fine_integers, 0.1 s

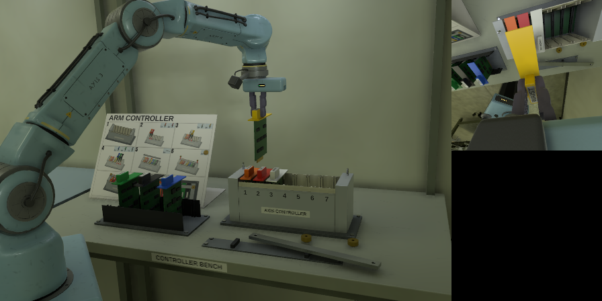R 642 212 309, 0 0 -100, 71 -71 0, 13. Camera 124 -851 482, 36 90 -23, 92 -38 -5
64239,21230,30858,-28987,-12053,-41,1288

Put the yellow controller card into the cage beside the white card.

68413,18678,30476,-28995,-12050,-90,0
